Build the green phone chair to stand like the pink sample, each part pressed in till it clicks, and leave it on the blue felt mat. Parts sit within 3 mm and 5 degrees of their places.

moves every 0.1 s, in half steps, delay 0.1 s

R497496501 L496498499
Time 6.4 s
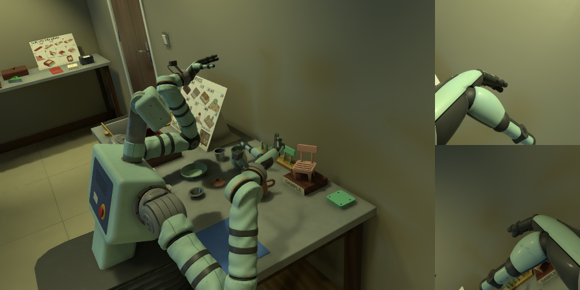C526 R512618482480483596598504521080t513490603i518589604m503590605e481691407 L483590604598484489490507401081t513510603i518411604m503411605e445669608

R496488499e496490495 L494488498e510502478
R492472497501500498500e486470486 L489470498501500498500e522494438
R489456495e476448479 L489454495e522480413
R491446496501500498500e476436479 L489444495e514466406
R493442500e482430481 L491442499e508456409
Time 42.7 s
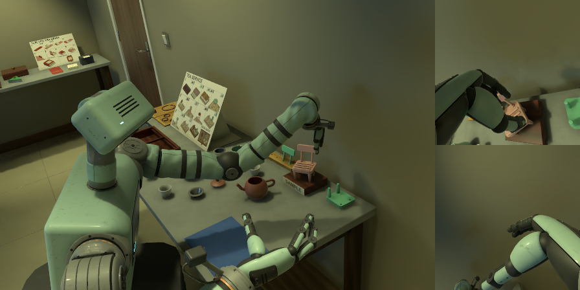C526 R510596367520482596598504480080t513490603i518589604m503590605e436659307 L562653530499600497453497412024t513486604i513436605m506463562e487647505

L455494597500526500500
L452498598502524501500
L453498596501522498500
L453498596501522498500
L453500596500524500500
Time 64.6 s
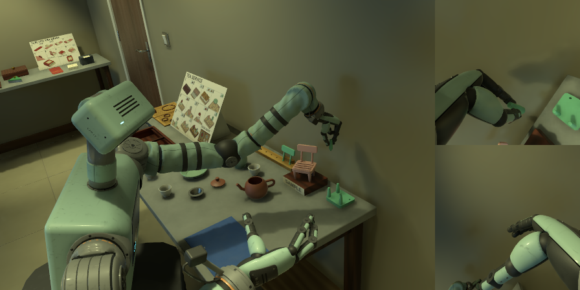C526 R510596368521483596598504480080t513490603i518589604m503590605e436659307 L574650524499600501404500473002t513474604i514455606m505463556e487641513

L517588468498502499500
L508584481
L504570491
L502548494
L499532494500502500500
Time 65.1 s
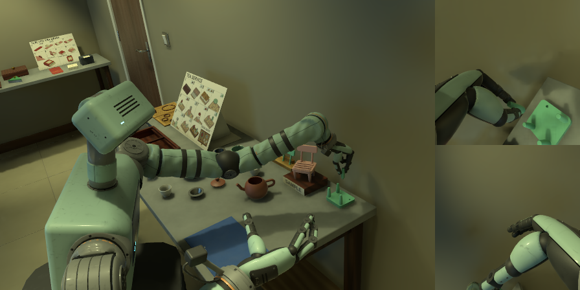C526 R510596368521483596598504480080t513490603i518589604m503590605e436659307 L579672515500600500404500474002t514473604i514454606m505463555e486649509

L497516498
hold
hold
hold
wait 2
L497496505
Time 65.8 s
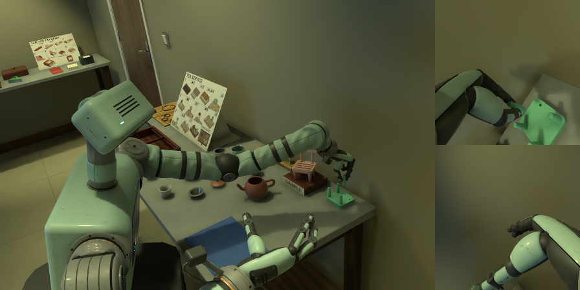C526 R510596368521483596598504480080t513490603i518589604m503590605e436659307 L579677514500600500403500475002t514473604i514454606m505463555e485651509

hold
hold
hold
L501508496
L505520489498500499500
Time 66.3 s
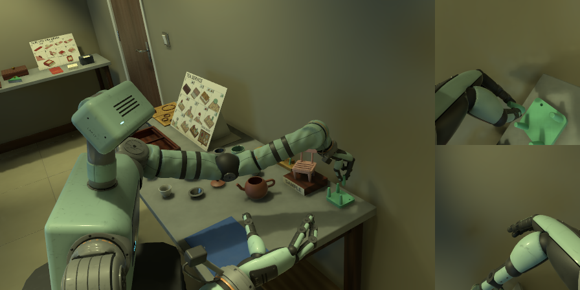C526 R510596368521483596598504480080t513490603i518589604m503590605e436659307 L580677514500600500403500475002t514473604i514454606m505463555e485651509

L507526486
L507528486
L506522487
L504516491498500499500
L501512496
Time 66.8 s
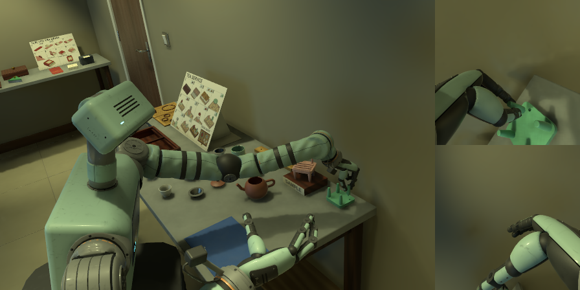C526 R510596368521483596598504480080t513490603i518589604m503590605e436659307 L582685510500600500403500474002t514473604i514454606m505463555e486650506

L497510501
L496508502
L497506501
L496504499
L494504501
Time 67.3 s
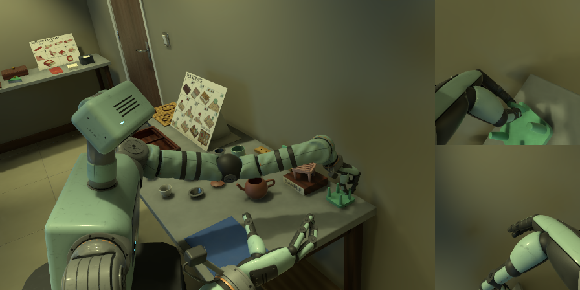C526 R510596368521483596598504480080t513490603i518589604m503590605e436659307 L583688510500600499403500474002t514473604i514454606m505463555e486650506

hold
hold
Lt500494498i501508497
hold
Lt500496499i501506498
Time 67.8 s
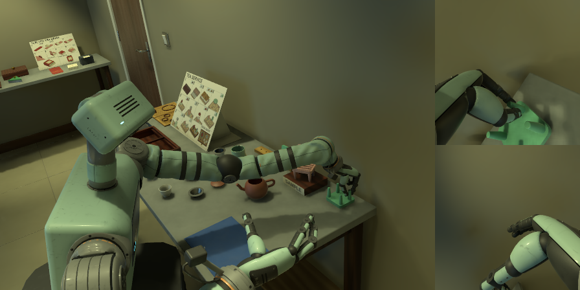C526 R510596368521483596598504480080t513490603i518589604m503590605e436659307 L583689510500600499403500474002t514473604i514455606m505463555e486650506

L496498502t500498500i500501500
L496500502t501500500i500499500
Lt500501500i500499500
Lt500502500i500498500
Lt500502500i500496500
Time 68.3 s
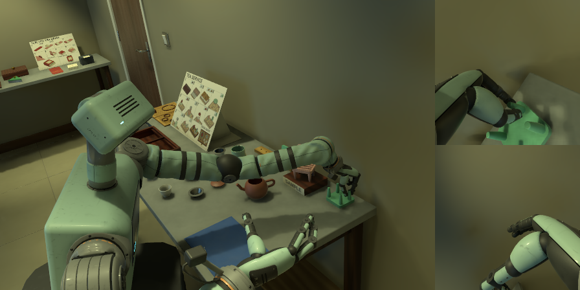C526 R510596368521483596598504480080t513490603i518589604m503590605e436659307 L583689510500600499403500474004t514475605i514455606m505463555e486650506

L496496499t500505500i499490500m500500501
L496492499t500507500i499483499m500500504
L494486501t499504500i499489498m500500505
L493478500t499500500i499496499m500500505
L492474497t500497500i500502500m500500504
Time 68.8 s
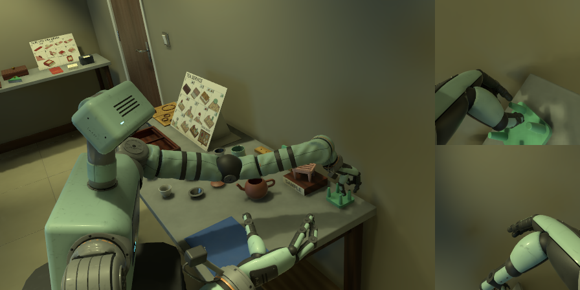C526 R510596368520483596598504480080t513490603i518589604m503590605e436659307 L583688510500600499403500474016t513481605i513442605m505463559e486650506

L498468499502500501500t500496500m500500502
L508466503m500500502
L517480504499500502500
L516492506499500502500
L506500506
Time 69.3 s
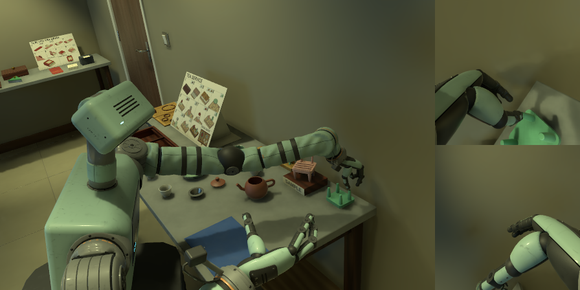C526 R510596368521483596598504480080t513490603i518589604m503590605e436659307 L586682510499600499403499474011t513477605i513444605m505463562e489642504

L498506503500500500500
L494510501
L492512502
L490514501
L490520501
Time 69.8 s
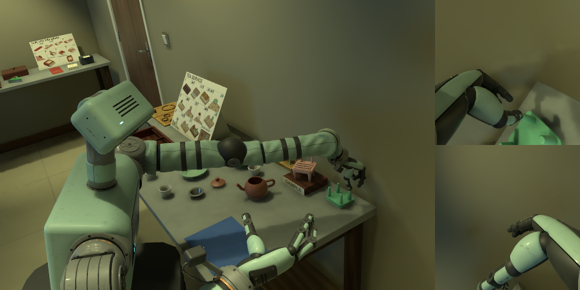C526 R510596367520482596598504480080t513490603i518589604m503590605e436659307 L587684510499600499403499475009t513475604i513444605m505463562e491634501

Lt499503501
hold
Lt499506502
Lt499507502
Lt499509502
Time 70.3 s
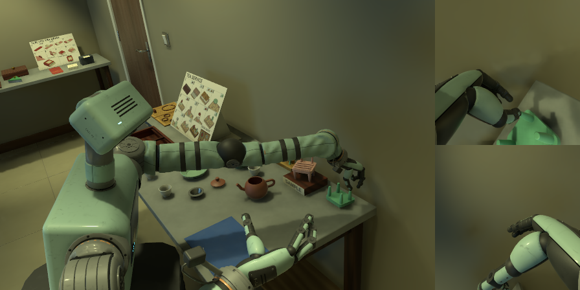C526 R510596367520482596598504480080t513490603i518589604m503590605e436659307 L586684510499600499403499475006t513472603i513444605m505463562e491635501

Lt499513502i500497500
L498504503t499520501i499492500
L498492503t499527500i499487500
L492480502t500534498i500483500
L486466500t500528496i500482500
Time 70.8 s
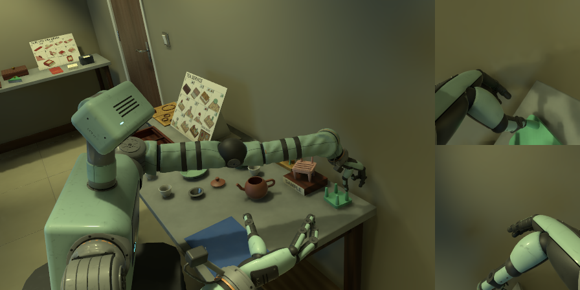C526 R511596368521483596598504480080t513490603i518589604m503590605e436659307 L587683510498600499403498475030t512492605i512435606m505463562e491634501

L479458498499500497500t500514498i500482499
L479460498i500485498
L481482504493496496500t500500501
L481504511486490493500
L477516521479486491500e477548528
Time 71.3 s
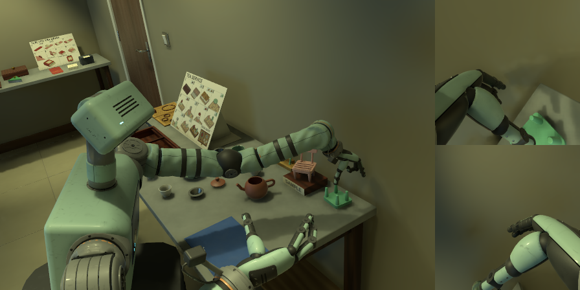C526 R510596367520482596598504480080t513490603i518589604m503590605e436659307 L583676510502600496404500472062t512512603i512411604m505463562e487646506

L472518524475484491500t500499500e473552530
L469518525475482491500
L468518522475484491500t500499500
L473516518477486492500
L479514517483488493500
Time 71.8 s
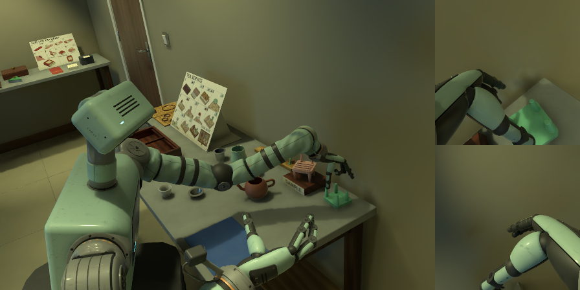C526 R510596368520483596598504480080t513490603i518589604m503590605e436659307 L576681515513596475409501458061t512510603i512411604m505463562e479661513

L484510513486492496500
L487504508491494496500
hold
hold
L499498502
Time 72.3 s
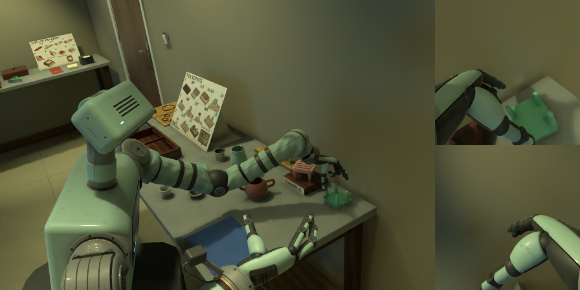C526 R510596368520483596598504480080t513490603i518589604m503590605e436659307 L573683517518593467412500452060t512510603i512411604m505463562e475667514

hold
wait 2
Li501500500m500500503
Li503500500m499498516
L497498501i504500500m498480535
Li504499500m498460538
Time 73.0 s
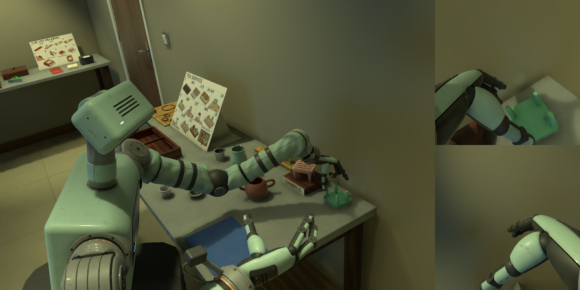C526 R510596368521483596598504480080t513490603i518589604m503590605e436659307 L573683517518593467412500452059t512510603i514413605m505464572e475667514

Lm499450526
Lm500469510
Lm500480501
hold
hold
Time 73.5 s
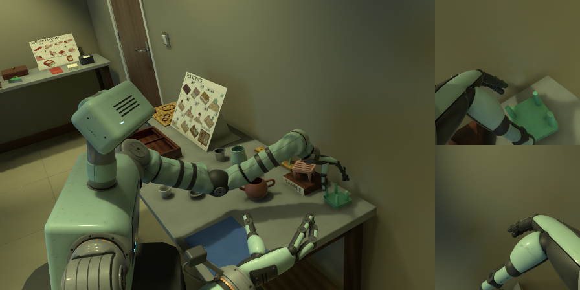C526 R510596368521483596598504480080t513490603i518589604m503590605e436659307 L573684517518593467412500452081t512510603i517412605m503414606e475667514

hold
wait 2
L497496501e499492519
Le495484540
Le494478549
Le495474547
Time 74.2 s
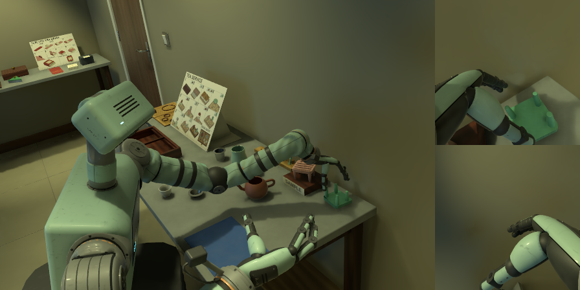C526 R510596368520483596598504480080t513490603i518589604m503590605e436659307 L573683517518593468412500452081t512510603i517412605m503410605e474666519

L497496501e496470545
Le497470537
hold
hold
L497498501
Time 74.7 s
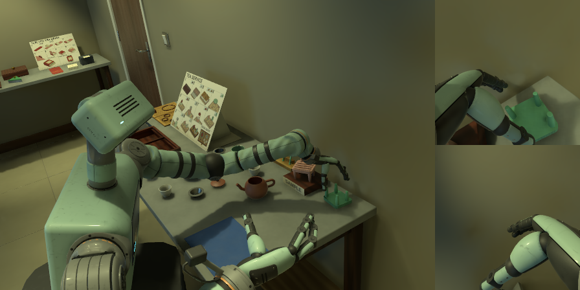C526 R510596368520483596598504480080t513490603i518589604m503590605e436659307 L573683517518593468412501452081t512510603i517412605m503410605e472660529

hold
hold
hold
L496528488500510500500t500490502i500505501m500505500
L498556474497516501500i500505501
L500554478498510499500t500491501i500504500m500505500
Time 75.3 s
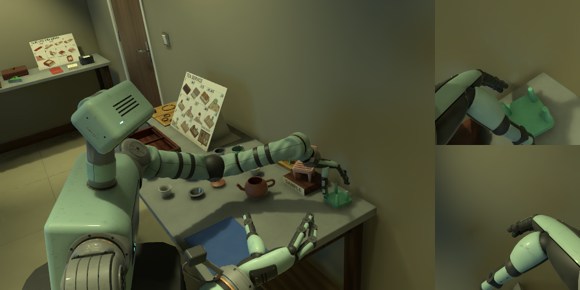C526 R510596368521483596598504480080t513490603i518589604m503590605e436659307 L573688515516593466410500456079t512506604i517416606m503413605e472661528

L501538484500504500500t500495500i501499499m500505500
L500518493t500496500m500505500
Lt500495500i501495498m500505500
Lt500499500i500492498m500506500
hold
